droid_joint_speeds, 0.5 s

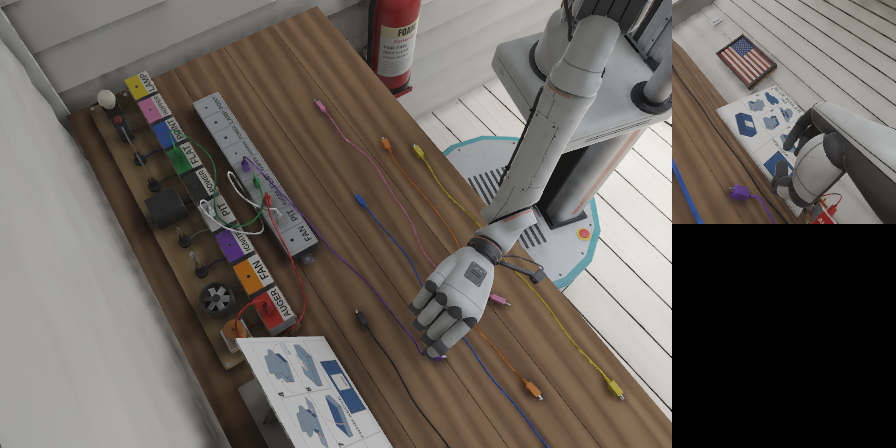R joints -45 44 113 33 -73 2, 621 493 91, 69 29 -67, 47 52 71, 10, tips 24 45 154, 25 89 157, 9 62 105, -14 57 94, -31 55 84. Torso joints 582. Base. Camera 864 703 1119, -15 -44 -89, -94 34 0

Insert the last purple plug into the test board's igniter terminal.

[0.33, 0.05, -0.07, -0.95, 0.08, 0.92, 0.93, 0.000, 0.000, 0.000, 0.000, 0.000, 0.000, 0.000, 0.000, 0.000, 0.000, 0.000, 0.000, 0.000, 0.000, 0.000, 0.000, 0.000, 0.000, 0.000]
